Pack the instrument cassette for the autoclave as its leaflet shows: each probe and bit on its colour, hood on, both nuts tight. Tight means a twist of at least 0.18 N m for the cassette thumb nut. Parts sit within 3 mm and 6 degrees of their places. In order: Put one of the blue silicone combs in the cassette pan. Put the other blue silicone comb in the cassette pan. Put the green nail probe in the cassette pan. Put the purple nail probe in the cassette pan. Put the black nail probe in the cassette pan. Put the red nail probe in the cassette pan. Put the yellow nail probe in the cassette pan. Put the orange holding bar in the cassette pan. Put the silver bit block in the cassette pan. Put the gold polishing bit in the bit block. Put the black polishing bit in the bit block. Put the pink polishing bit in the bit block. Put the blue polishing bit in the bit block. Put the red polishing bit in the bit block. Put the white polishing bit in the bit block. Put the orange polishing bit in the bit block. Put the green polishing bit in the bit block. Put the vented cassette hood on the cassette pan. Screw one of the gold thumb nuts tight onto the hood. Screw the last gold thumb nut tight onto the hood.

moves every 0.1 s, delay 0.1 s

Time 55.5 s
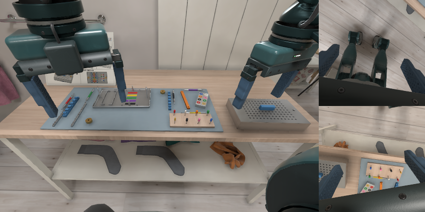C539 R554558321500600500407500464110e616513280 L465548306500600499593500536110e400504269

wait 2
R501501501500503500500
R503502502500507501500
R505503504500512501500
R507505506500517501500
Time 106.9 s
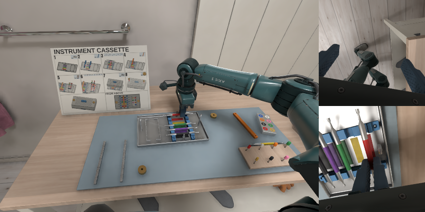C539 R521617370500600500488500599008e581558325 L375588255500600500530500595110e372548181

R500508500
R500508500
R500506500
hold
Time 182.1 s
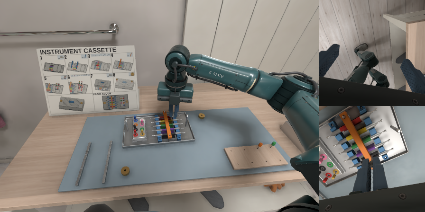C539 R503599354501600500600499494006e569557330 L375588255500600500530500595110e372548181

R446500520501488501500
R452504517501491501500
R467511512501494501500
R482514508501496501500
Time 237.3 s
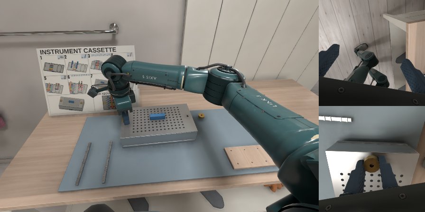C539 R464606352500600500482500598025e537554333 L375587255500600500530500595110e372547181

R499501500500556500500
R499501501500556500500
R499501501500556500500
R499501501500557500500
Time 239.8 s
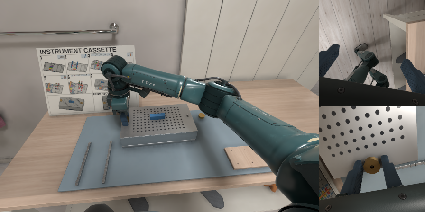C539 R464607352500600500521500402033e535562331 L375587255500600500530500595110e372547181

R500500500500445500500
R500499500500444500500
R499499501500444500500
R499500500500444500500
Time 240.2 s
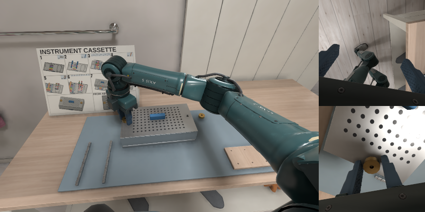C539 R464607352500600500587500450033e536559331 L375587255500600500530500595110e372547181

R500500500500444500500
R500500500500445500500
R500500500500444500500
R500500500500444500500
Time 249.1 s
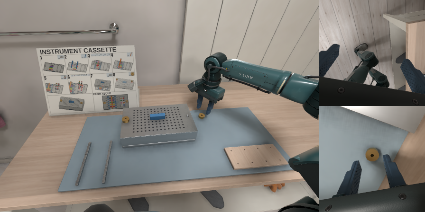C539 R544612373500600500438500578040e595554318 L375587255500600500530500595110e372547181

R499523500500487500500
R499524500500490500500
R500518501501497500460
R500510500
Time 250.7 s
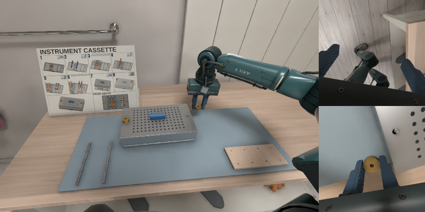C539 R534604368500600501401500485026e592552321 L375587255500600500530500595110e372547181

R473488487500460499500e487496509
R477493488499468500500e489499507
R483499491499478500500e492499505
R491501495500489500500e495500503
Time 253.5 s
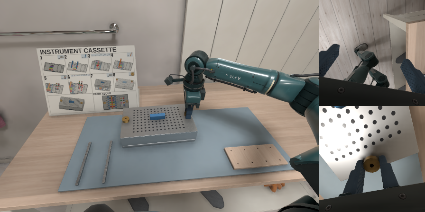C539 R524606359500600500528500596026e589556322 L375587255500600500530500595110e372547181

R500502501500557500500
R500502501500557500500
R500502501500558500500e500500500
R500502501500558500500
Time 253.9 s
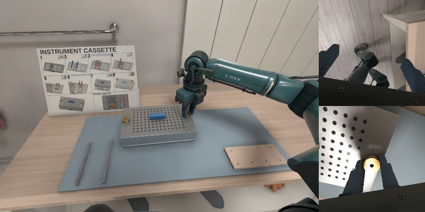C539 R524606359500600500591500541026e589556322 L375587255500600500530500595110e372547181

R500502501500558500500
R500502501500558500500
R500502501500557500500
R500502501500557500500
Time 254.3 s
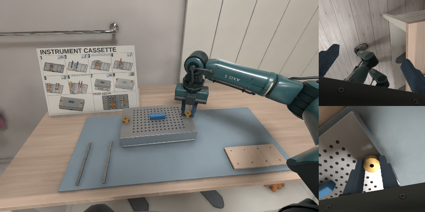C539 R524606359500600500591500458026e589558321 L375587255500600500530500595110e372547181

R500502501500558500500
R500502501500558500500
R500502501500558500500
R500502501500553500500e500500500
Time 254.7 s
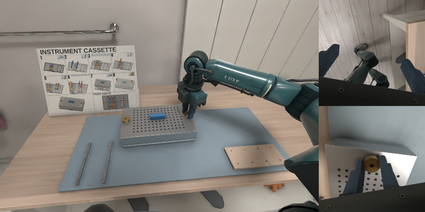C539 R524606359500600500527500404026e588559321 L375587255500600500530500595110e372547181

R500502501500534500500
R500502501500513501500
hold
hold
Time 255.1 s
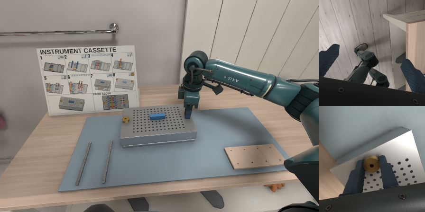C539 R524606359500600500486500401026e589559321 L375587255500600500530500595110e372547181

R500502501500500500510
R500502501500500500507
hold
hold
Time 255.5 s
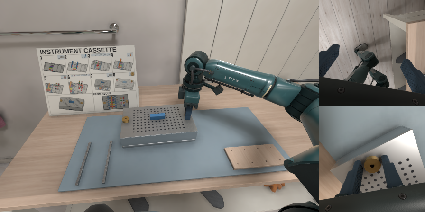C539 R524606359500600500486500401033e589559321 L375587255500600500530500595110e372547181

R500500499500496500500
R500500500500476500500
R500500500500454500500
R500499500500444500500
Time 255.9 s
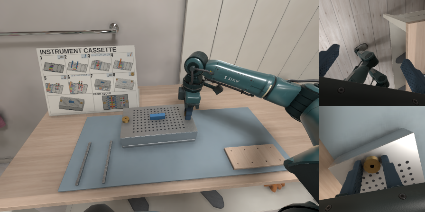C539 R524606359500600500511500401033e589559321 L375587255500600500530500595110e372547181

R500499500501442500500
R501500500501442500500
R501500500500441500500
R500500500500441500500
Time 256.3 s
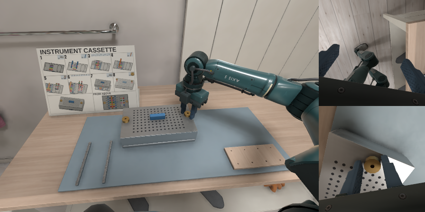C539 R524606359500600500584500445033e589558321 L375587255500600500530500595110e372547181

R499500500500442500500
R500500500500442500500
R500500500500442500500
R500500500500442500500e502494500
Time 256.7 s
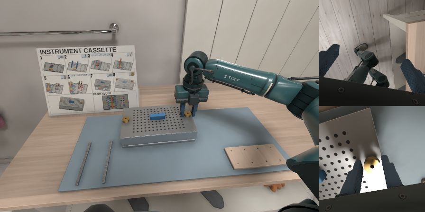C539 R524606359500600500595500530033e589557321 L375587255500600500530500595110e372547181

R500500500500442501500
R500499501500442501500
R500500500500442500500
R500500500501442500500
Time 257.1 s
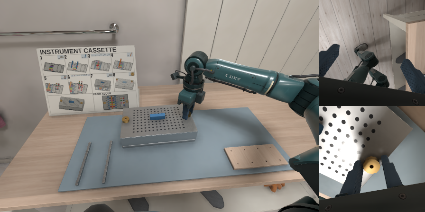C539 R524606359500600500538500592033e589555322 L375587255500600500530500595110e372547181

R500499500501441500500
R500499500500442500500
R500500500500442500500
R500501500500442500500
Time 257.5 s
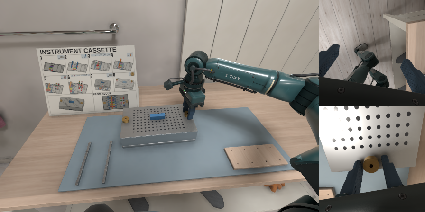C539 R524606359500600500453500588033e589555322 L375587255500600500530500595110e372547181

R500500500500441500500
R500500500500442500500
R500500500500442500500e500495501
R500500500500442500500
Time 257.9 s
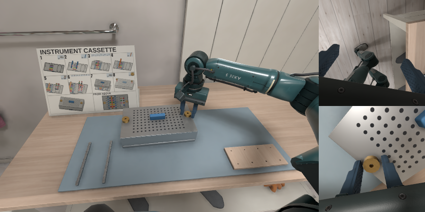C539 R524606359500600500402500520033e590554322 L375587255500600500530500595110e372548181

R500499500500446500466
R500500500500466500500
R500500500500488500500
hold
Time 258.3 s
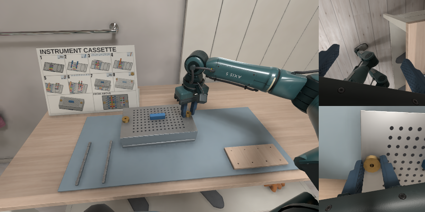C539 R524606359500600500409500458026e590553322 L375587255500600500530500595110e372547181

R500500500500505500500
R500501500500525500500
R500501500500547500500
R500501500500556500500
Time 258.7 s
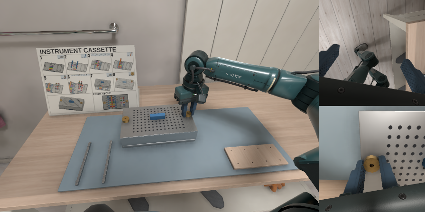C539 R524606359500600500402500482025e590553322 L375587255500600500530500595110e372547181

R500501500500559500500
R500501500500559500500
R500501500499558500500
R500501500499558500500e500499500
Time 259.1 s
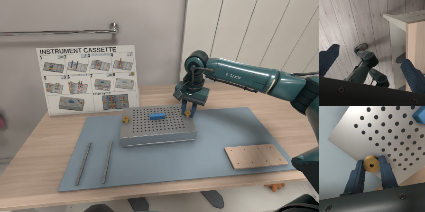C539 R524606359500600500424500565025e589555322 L375587255500600500530500595110e372547181

R499501500500559500500
R499501500500559500500
R499501501500559500500
R499501501500559500500
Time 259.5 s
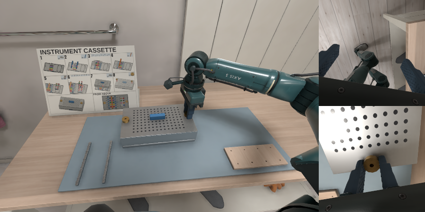C539 R524606359500600500502500600025e589555322 L375587255500600500530500595110e372547181

R499501501500559500500
R499501501500558500500
R499501501500559500500
R499501502500559500500
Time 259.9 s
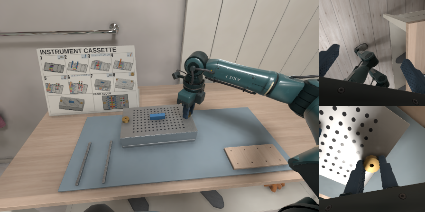C539 R524606359500600500579500562025e589557322 L375587255500600500530500595110e372547181

R500501502500559500500e500500500
R500501502500559501500
R500501502500559500500
R500501502500559500500
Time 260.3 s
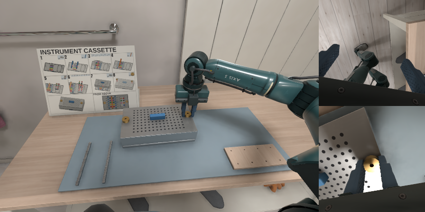C539 R524606359500600500597500478025e589557322 L375588255500600500530500595110e372547181

R500501502500559500500
R501501502500559500500
R501501502500559500500
R501501501500559500500
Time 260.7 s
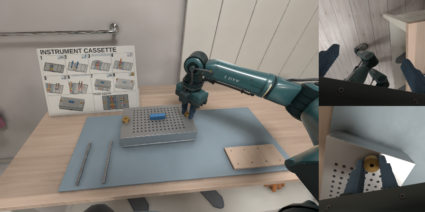C539 R524606359500600500544500410025e589559321 L375588255500600500530500595110e372547181

R501501501500555500500
R501501501500534500500
R501501501500512500500
hold
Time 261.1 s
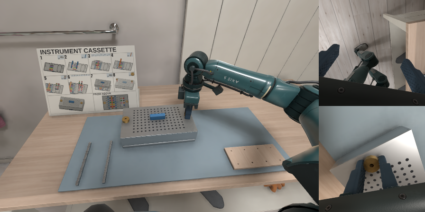C539 R524606359500600500482500402025e588560321 L375588255500600500530500595110e372547181

hold
R501501501500500500510
R501501501500500500508e502496500
hold
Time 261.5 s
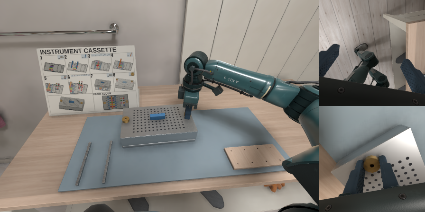C539 R524606359500600500482500402033e588559321 L375587255500600500530500595110e372547181

hold
R500500499500487500500
R500500500500465500500
R500500500500449500500
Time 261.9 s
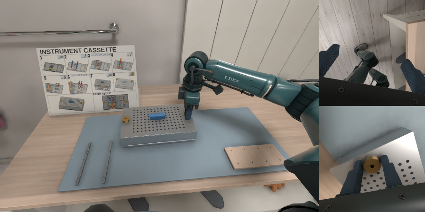C539 R524606359500600500506500400033e589559321 L375587255500600500530500595110e372547181

R500500500500444500500
R500499500500444500500
R500499500500445500500
R500500500500444500500
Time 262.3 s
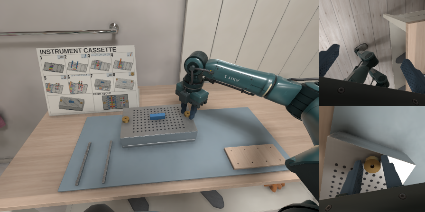C539 R524606359500600500578500438033e589558321 L375587255500600500530500595110e372547181

R500500500500444501500
R500500500500444501500
R500500500501444500500
R500500500501444500500
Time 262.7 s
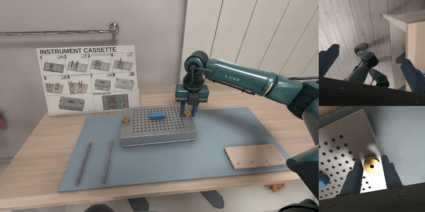C539 R524606359500600500598500518033e589557321 L375587255500600500530500595110e372547181

R500500500500445500500e502494500
R500500500500445500500
R500500501500444500500
R500500500500443500500
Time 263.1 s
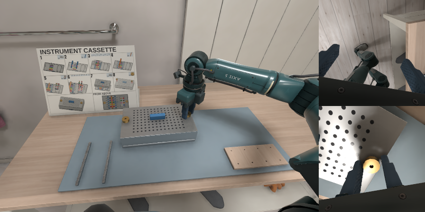C539 R524606359500600500552500585033e589555322 L375587255500600500530500595110e372547181

R500500500500444500500
R500500500500444500500
R500500500500444500500
R500500500500444500500
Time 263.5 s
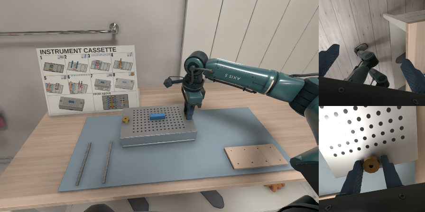C539 R524606359500600500471500596033e589555322 L375587255500600500530500595110e372547181

R500500500500444500500
R500500500500444500500
R500500500500444500500
R500500500500444500500
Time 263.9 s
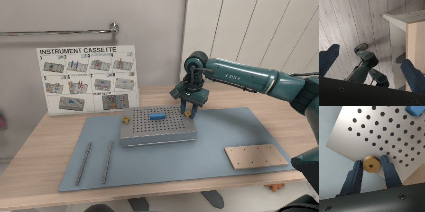C539 R524606359500600500409500541033e589554322 L375587255500600500530500595110e372547181

R500500500500445500500e501496500
R500500500500444500500
R500499500500444500500
R500500500500457500467
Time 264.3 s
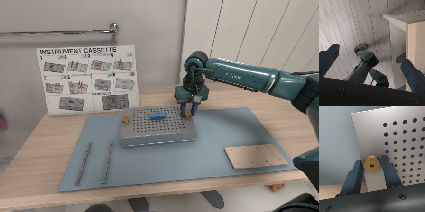C539 R524606359500600500409500459033e590553322 L375587255500600500530500595110e372547181

R500500500500479500500
hold
hold
R500500500500513500500
